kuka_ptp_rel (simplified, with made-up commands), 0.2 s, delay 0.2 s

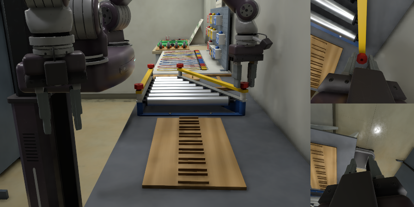R joints 81 -3 36 121 0 26 -14, 102 -445 147, 0 0 -100, -92 -40 0, 40. L joints -19 38 24 72 0 46 125, 506 37 107, 0 0 -100, 96 28 0, 37. Torso joints 704. Base. Camera 315 -929 325, -9 95 -28, 100 9 -3

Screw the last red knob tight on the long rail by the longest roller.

L: PTP_REL {A1 0.20, A2 -0.27, A3 0.16, A4 0.27, A5 0.53, A6 -0.38, A7 -0.34}
L: GRIP(0.0)
